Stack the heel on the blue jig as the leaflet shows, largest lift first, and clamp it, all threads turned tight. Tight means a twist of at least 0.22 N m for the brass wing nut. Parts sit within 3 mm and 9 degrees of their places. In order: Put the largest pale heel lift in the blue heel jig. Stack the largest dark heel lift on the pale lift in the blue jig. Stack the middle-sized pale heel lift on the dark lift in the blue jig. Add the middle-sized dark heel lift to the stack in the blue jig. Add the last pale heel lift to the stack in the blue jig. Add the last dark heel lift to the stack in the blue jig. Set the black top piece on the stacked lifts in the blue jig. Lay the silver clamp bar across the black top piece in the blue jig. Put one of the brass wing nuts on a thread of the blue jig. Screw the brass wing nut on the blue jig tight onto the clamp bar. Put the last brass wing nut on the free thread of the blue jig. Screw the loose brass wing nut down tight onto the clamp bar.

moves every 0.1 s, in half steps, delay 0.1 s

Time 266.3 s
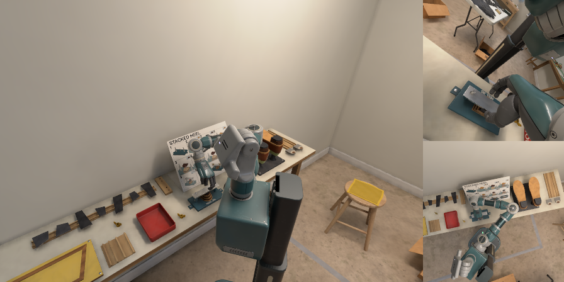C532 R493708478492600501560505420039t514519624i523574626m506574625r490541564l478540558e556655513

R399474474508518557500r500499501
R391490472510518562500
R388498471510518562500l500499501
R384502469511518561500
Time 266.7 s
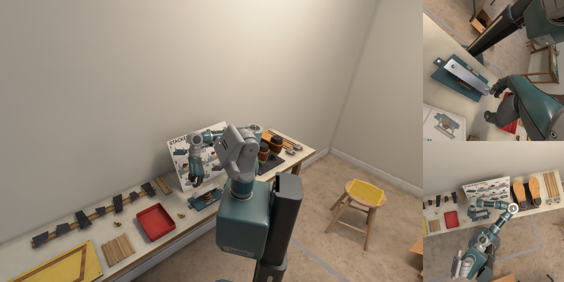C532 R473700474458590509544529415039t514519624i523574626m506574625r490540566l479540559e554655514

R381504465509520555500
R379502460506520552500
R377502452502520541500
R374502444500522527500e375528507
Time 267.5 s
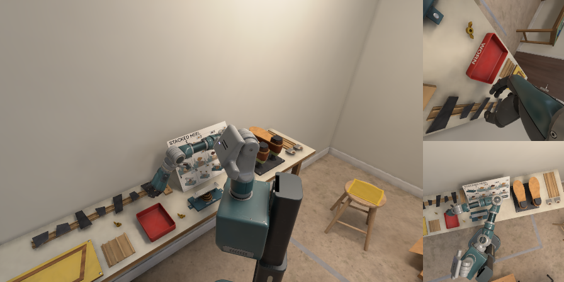C532 R423700458431565532499544410039t514519624i523574626m506574625r490540566l478539560e515664515

R406520428468536451500
R414520430464534450500
R420522431461532452500
R423528434459532456500
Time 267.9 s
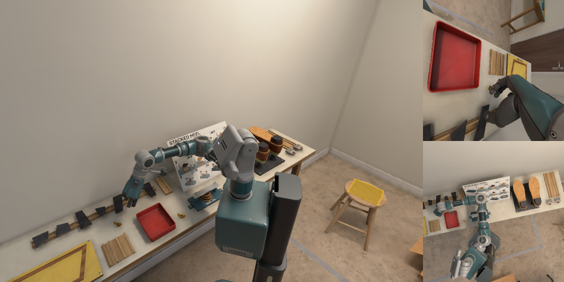C532 R404705444465589528488525404039t514519624i523574626m506574625r490540566l478539560e484668502

R432542443461530461500
R443556453466524468500
R463560467476518480500e467536453
R482550482486510491500e485526475
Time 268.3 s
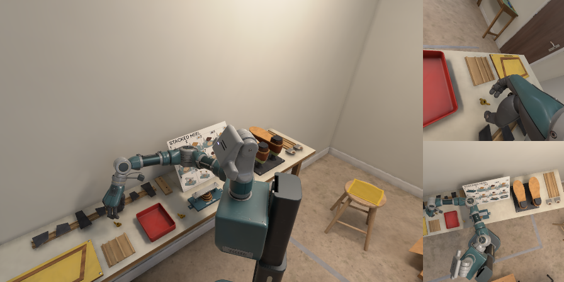C532 R391713432496600505473504404039t514519624i523574626m506574625r490540566l478539560e469674487

R496532494e497514492
hold
R501504498502500501500
R501500498
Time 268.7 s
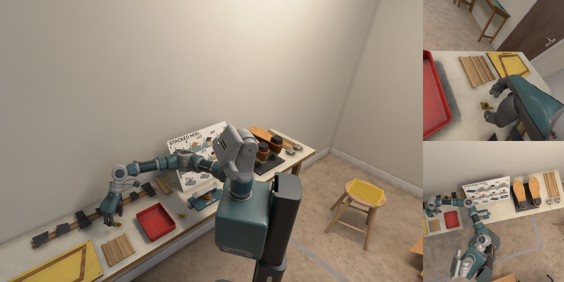C532 R388721429500600499468499405039t514519624i523574626m506574625r490540566l478539560e468677484

hold
hold
hold
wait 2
R499510497500492500500t501502500i500499500m500499500
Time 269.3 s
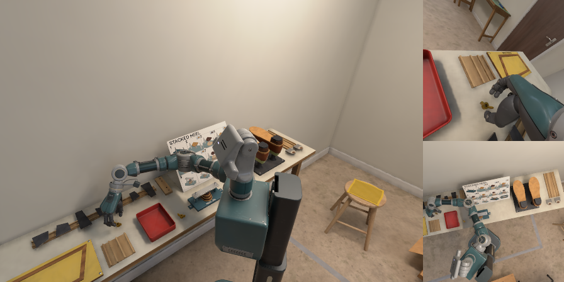C532 R388721430500600500468500405039t514519624i523574626m506574625r490540566l478539560e468677484

R497522496500486500500t501507499i500496499m500497499r500500499l500500499
R498526495500488500500t500503500i500497500m500498500r500501500l501500500
R499520497500494500500t500505499m500498499
R501520498t501510498i500495499m500495499r500500498l500501498
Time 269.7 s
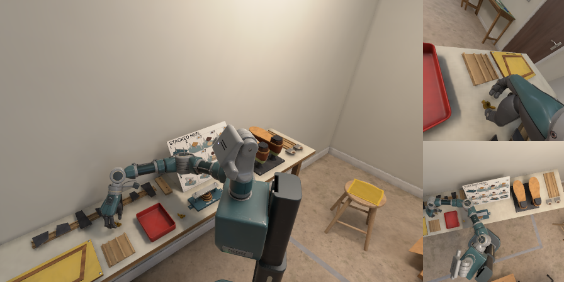C532 R387725429500600500475500403032t515524624i523571625m506571625r490540566l479539559e466679482

R503524499t500502500i500499500m500499500r500499500l500501500
R504522497t500497501r500500501l500500501
R501514498m500502501l500500501
Ri500501500
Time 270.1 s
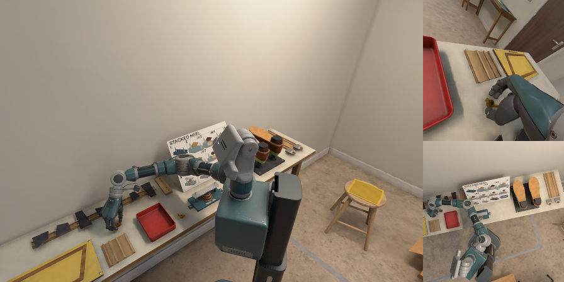C532 R387729429500600500475500403030t515525624i523569625m506570625r490540566l479539560e467681481

Rt500498500
hold
Rt499498500
Rl500499500
R503502499
R503504499
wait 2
R502502496
R501498498
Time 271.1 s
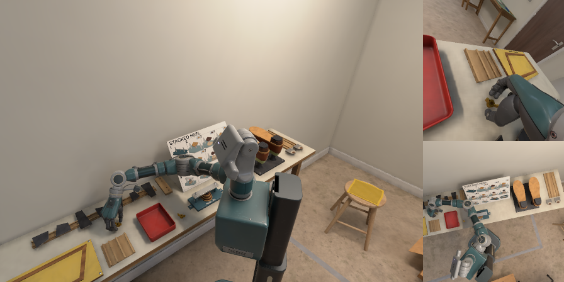C532 R387729429500600500475500403032t515523624i523570625m506570625r490541566l478539559e467681481

Rt500498501
Rt500499501
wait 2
Rt500500499
Rt500507499i500496500m500495500
hold
Rt500505500i500496500m500495500
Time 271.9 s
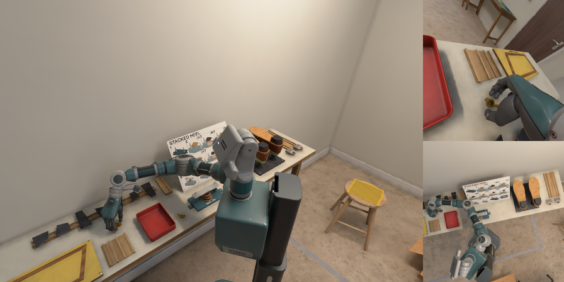C532 R387729430500600500475500403030t515524624i523569625m506570625r490541566l478539559e466681481

Rt500503500i500496500m500495500
Rt500503500i500496500m500495500
Rt500503500i500496500m500495500
Rt500504500i500495500m500495500
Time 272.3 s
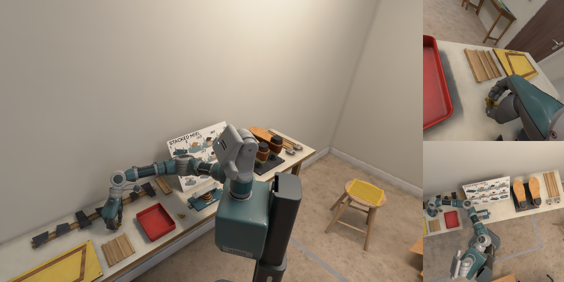C532 R387729429500600500475500403018t515530624i524564625m506563625r490541566l478539559e467681481

Rt500504500m500495500
Rt500499500i500495500m500499500
Rt500501500i500499500m500499500
Rt501509498i499497499m500496498r500500499
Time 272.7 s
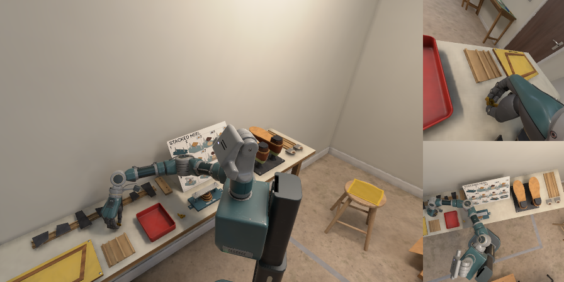C532 R387729429500600500475500403013t515531625i524559626m506559626r490541566l478539559e466681481

Rt502518494i499494497m500492496r500500497l501501498
R502500496t502520493i499492497m499491496l501501497
Ri499491497m499490496r500500497
R502490496i498490497r500500497l501500498
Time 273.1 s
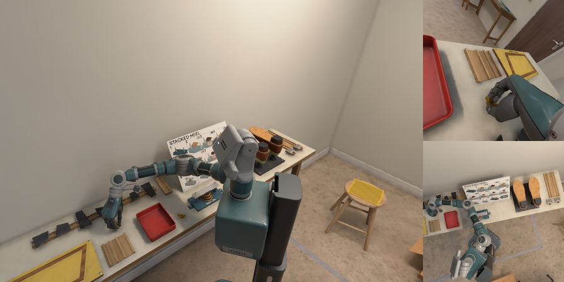C532 R387729429500600500475500403009t516534624i524559625m506558625r490541564l479539558e466681481

R503476499t500517494r500500497l500500498
R508446502500496500500r500500497l500500498
R518416504500492500500
R541400515500482500500t500518493i498490496r500500497l500501498e515454534
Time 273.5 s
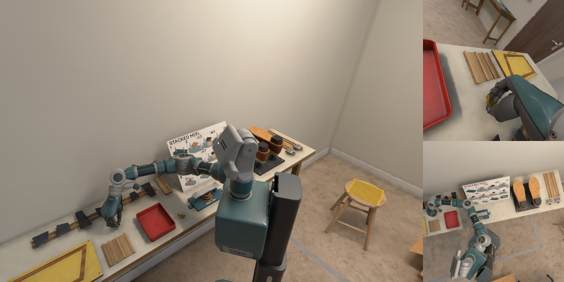C532 R388725430501600500476500403008t517535624i524559625m506557625r490540561l479540555e466680482

R574408531500470500500t500519493i498489496l500501498
R601428544500458500500m500491495r500501497l500501498
R617450552500450500500t499519493l500501498
R619464557499446497500
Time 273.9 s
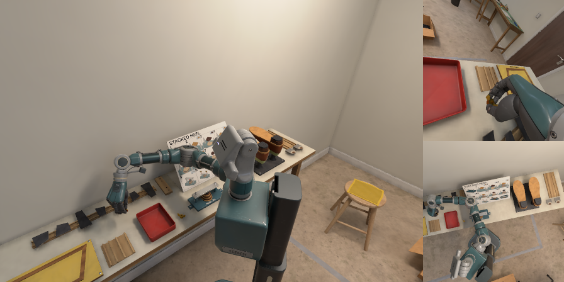C532 R401707435500600500495500400008t516535624i524559625m506557625r490541558l478541552e472672491

R619472561499442497500r499501499l500501499
R617472561499440497500e558490546
R619472557499440497500e559484544
R621468553501440498500
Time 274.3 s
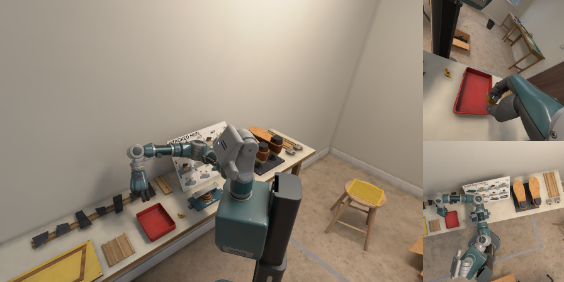C532 R424701447499600500533500406008t516535624i524558625m506557625r490542556l478542551e484671501

R621466549501442498500e563476539
R625468544499442497500e570472538
R629472540499444497500e578462537
R631484536499448497500e584468533
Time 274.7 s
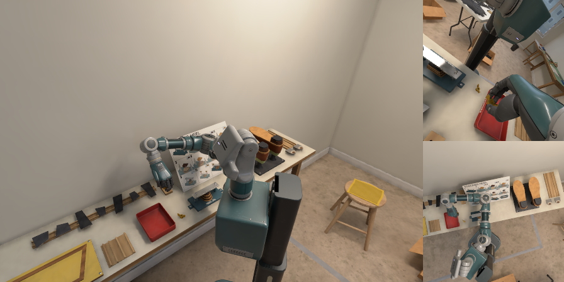C532 R448694457499600500567501426008t516535624i524558625m506557625r490542556l478542551e497666509

R631500532499452497500e592478531
R612526525499458497500e583498522
R583556516501470498500
R548568507501482498500
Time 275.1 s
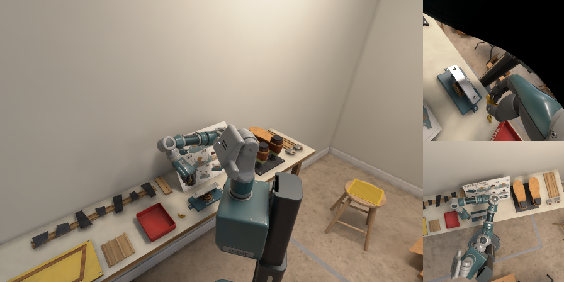C532 R473694464499600500588501452008t516535624i524558625m506557625r490542556l478542551e515662515

R521560501
R507538499
hold
hold
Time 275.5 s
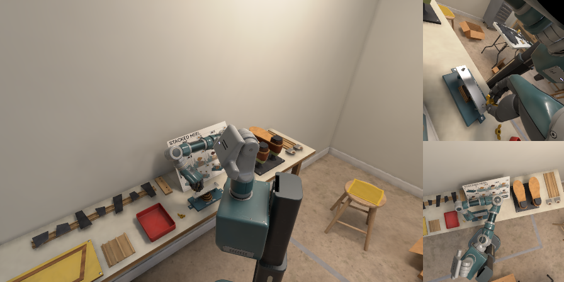C532 R479706465500600500591500459008t516535624i524558625m506557625r490542556l478542551e520665516

hold
hold
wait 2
R498506499
R495512502
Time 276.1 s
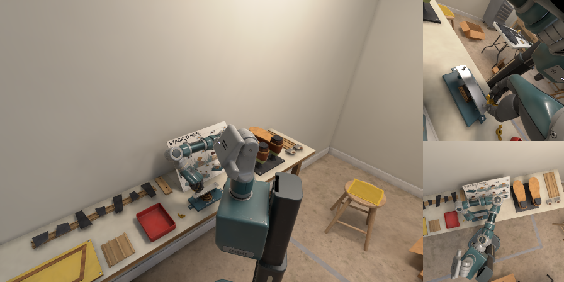C532 R479706465500600500591500459008t516535624i524558625m506557625r490542556l478542551e521665516

R496514498
R500510496
R503508495
R502506496
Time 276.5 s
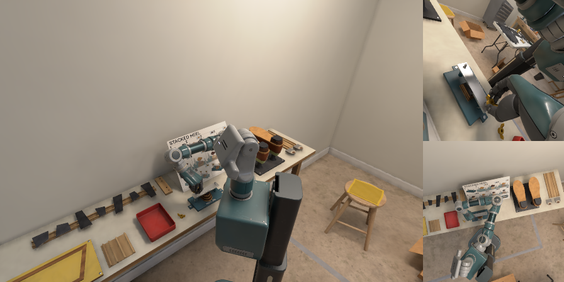C532 R479709465500600500591500459008t516535624i524558625m506557625r490542556l478542551e520666516

hold
hold
hold
R501506498
R501512498t499519493i497489495m500491496r500501499
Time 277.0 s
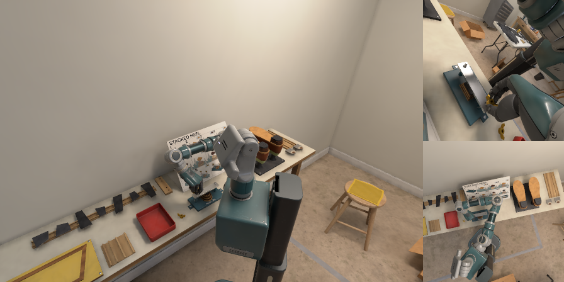C532 R479710465500600500591500459008t516535624i524558625m506557625r490542556l478542551e520666516

R501514498
R501512498500502500500
R501508498500516500500
R501502498500532500500
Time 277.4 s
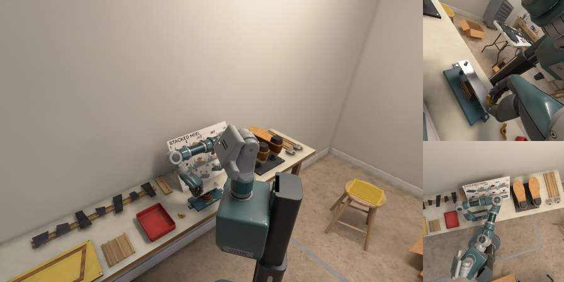C532 R479713465500600500591500458008t515535624i524558625m507558625r490543556l478542551e520667516

R501500498500554500500
R501500498500570500500
R500498500502580501500
R500498500502576501500t504519493i498489496
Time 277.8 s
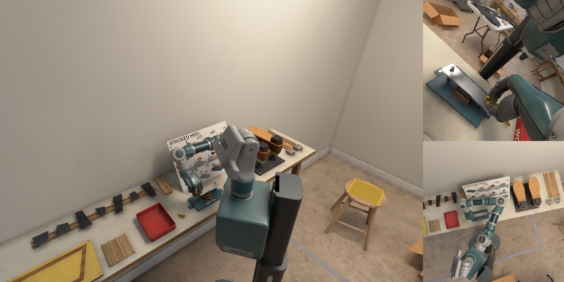C532 R479713465500600499568499427008t512535624i524558625m507558625r490543556l478542551e528665517

R501498498500550500500
hold
R499498497500504500500
hold
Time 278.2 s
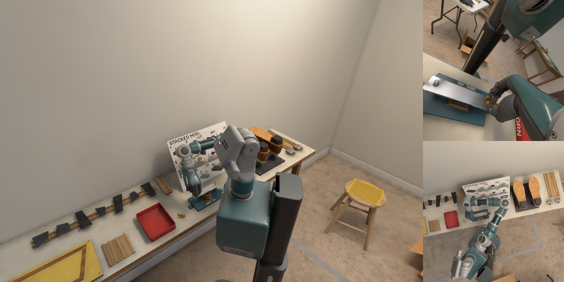C532 R479712466501600499544499410008t513535624i524558625m507558626r490543556l478542551e538662517

R501498498
Rt502510497i498494498m499494498
Rt499500500i500499500m500499500
Rt500499500i500501500m500501500
Rt500499500i500502500m500502500
Rt500498500i500502500m500502500
Rt500497500i500502500m500503500
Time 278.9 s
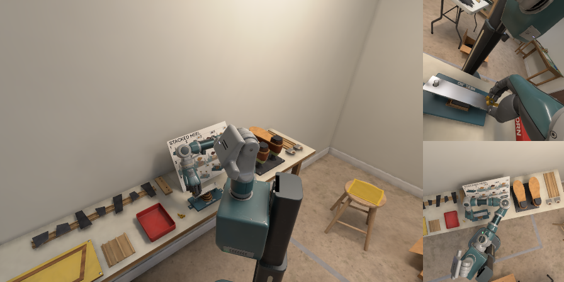C532 R479712466500600499544499410013t513533624i525561625m507561626r490543556l478542551e538662517

Rt501495500i500506500m500507499r500499504l500499503
Rt502496500i499505500m500505499r500499503
Rr500498507l501498506
Rr500499504l500499503
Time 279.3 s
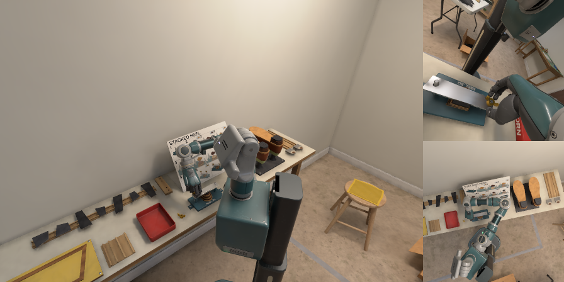C532 R479712466500600500544499410023t514528624i524566625m507566625r490542559l478541553e538662517

Rm499500500l500500503
R501498498r500500502l500500502
R501492498r500500502
R501482498r500500502
R501472494r500500502l501500501
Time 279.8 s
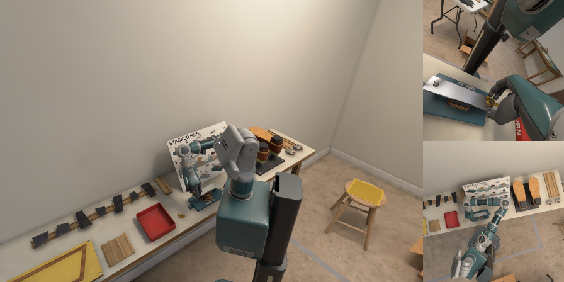C532 R479712466500600500544499410024t514528624i524566625m506567625r490541564l478540558e538662517

R502466492
R500470482
R499480471l500499501
R499490469
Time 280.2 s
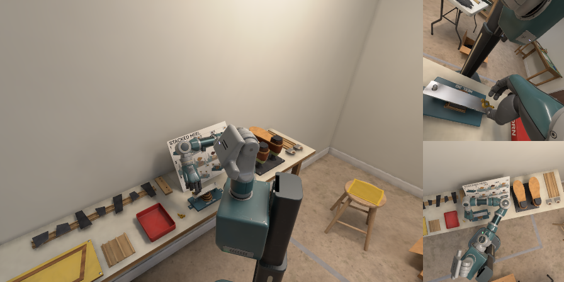C532 R479706465500600500543500410024t514528624i524566625m506567625r490541565l479540559e538661517

hold
R501498494
hold
hold
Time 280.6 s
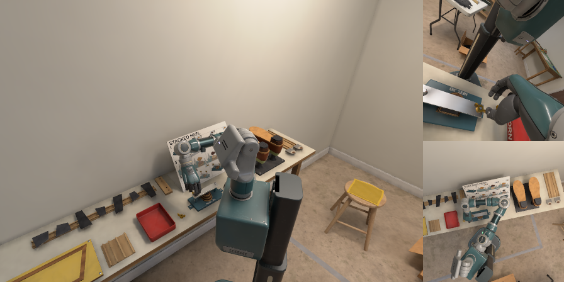C532 R478705461500600500544499410024t514528624i524566625m506567625r490541566l478539560e535662517

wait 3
R499500497
hold
hold
R504500497
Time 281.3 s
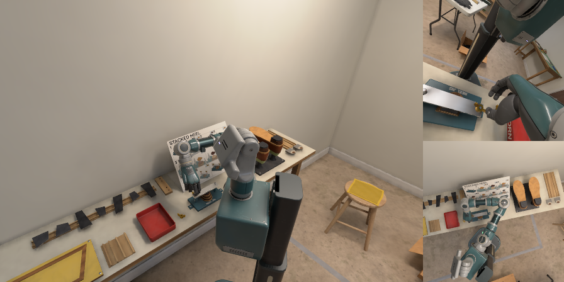C532 R478705461500600499544499410024t514528624i524566625m506567625r490541566l478539560e535662517

hold
Rt505501501i500504501
Rt529514497i502523501m501513504r500499507l501500501
Rt547533485i503552491m500538504r499507532l500501516
Rt546550468i502560480m499567491r494547553l492523541
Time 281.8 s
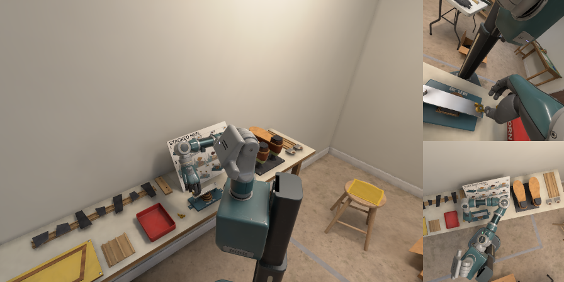C532 R478705461500600499544499410026t523530625i524573627m506569626r490540567l479539560e535662517

Rt520558457i501551472m498566478r494592533l482564537
Rt495547463r494591502l481580508
Rt486528478i500512489m499517487l486558487
Rt491510493i499500501m499503497r499515490l496523486
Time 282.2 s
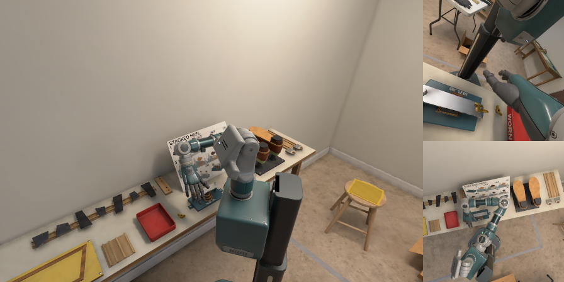C532 R478705461500600499544499410034t568593582i527639601m505644611r484622615l462596603e535662517

Rt497494505i493477519m499479513r500495504l498503497
Rt495479513i490445530m499433515r502456517l503479512
Rt484464513i492421522m501404483r505415496l511442511
Rt472456503i497431507m502423457r507415460l518425480
